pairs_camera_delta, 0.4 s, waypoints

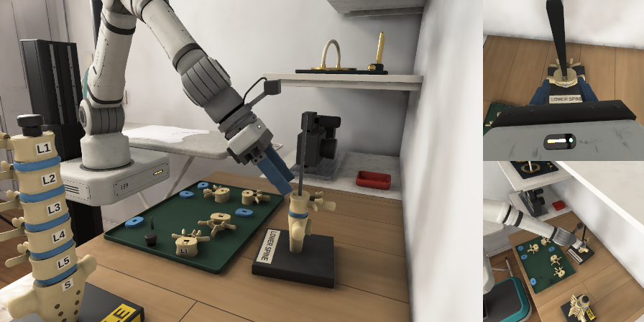R 79 36 558, 63 77 8, -21 27 -94, 55. Camera 1163, 1 -96 -28

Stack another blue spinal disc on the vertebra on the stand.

position x=-37 y=-27 z=+55 rotation rx=+0.2 ry=-22.2 rz=-6.5
